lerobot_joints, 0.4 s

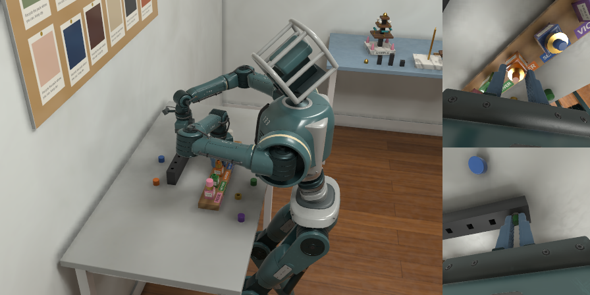R joints 84 45 -91 90 -95 84 45, 507 -235 82, 0 0 -100, 1 -100 0, 11. L joints 92 -5 -102 95 -89 78 -135, 328 -109 83, 0 1 -100, -81 -58 -1, 35. Torso joints 394. Base. Camera -51 1496 1208, 19 -82 -54, -98 -22 0
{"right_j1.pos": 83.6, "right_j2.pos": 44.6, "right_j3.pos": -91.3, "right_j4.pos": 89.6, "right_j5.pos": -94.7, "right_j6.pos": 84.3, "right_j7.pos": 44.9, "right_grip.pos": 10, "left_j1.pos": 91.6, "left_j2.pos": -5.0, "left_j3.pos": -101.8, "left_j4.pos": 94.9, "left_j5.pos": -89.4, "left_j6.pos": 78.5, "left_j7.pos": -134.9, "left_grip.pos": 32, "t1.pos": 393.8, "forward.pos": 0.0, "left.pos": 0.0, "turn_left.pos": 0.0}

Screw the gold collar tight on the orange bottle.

{"right_j1.pos": 88.7, "right_j2.pos": 45.1, "right_j3.pos": -88.5, "right_j4.pos": 91.4, "right_j5.pos": -91.0, "right_j6.pos": 90.8, "right_j7.pos": 45.9, "right_grip.pos": 0, "left_j1.pos": 96.4, "left_j2.pos": 0.3, "left_j3.pos": -97.0, "left_j4.pos": 100.5, "left_j5.pos": -85.0, "left_j6.pos": 82.4, "left_j7.pos": -134.0, "left_grip.pos": 32, "t1.pos": 393.8, "forward.pos": 0.0, "left.pos": -0.1, "turn_left.pos": 0.0}
